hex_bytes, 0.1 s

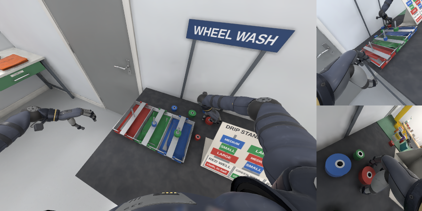R 383 697 439, -2 100 -7, 96 0 -28, 74, tips 15 2 125, 24 91 126, 6 91 126, -10 40 67, -21 39 59. L -402 549 325, 35 93 -5, -75 25 -61, 60, tips 15 -9 124, 21 -84 125, 4 -84 125, -13 -84 122, -27 -86 109. Base. Head -8 50. Camera 715, 0 77 64, 100 0 0

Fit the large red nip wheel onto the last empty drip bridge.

8008008008008008004677FF8328008017D78008017C2801800800800800800800800800800800800800610800800800800800800800800800800800800800800800800800800800800
